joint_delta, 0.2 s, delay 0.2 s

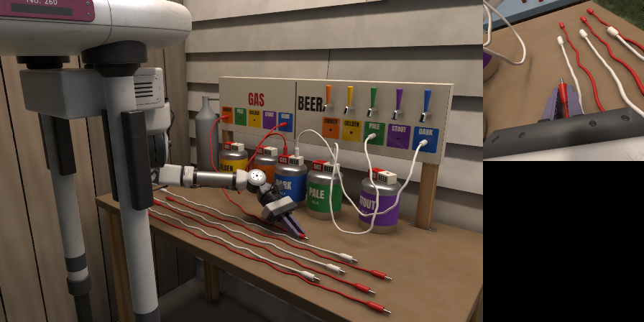R joints -64 65 103 106 68 53 68, 670 -147 15, -6 -83 -56, -100 7 0, 14. Torso joints 648. Base. Camera -215 -724 539, 71 65 -27, 67 -74 -1

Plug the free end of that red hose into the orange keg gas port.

R463544485567491511457486
